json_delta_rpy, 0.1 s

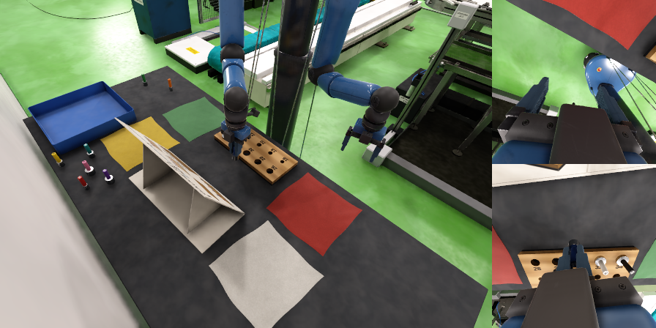R 464 51 97, 0 -1 -100, -12 -99 1, 13. L 250 440 122, 0 0 -100, 0 -100 0, 94. Base. Camera 1034 413 786, -58 -32 -75, -51 86 3

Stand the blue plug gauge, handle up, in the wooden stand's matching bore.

{"right": {"position": {"x": -5.8, "y": 20.8, "z": 0.0}, "rotation": {"roll": -0.1, "pitch": -0.1, "yaw": 1.1}, "grip": 0.00}}
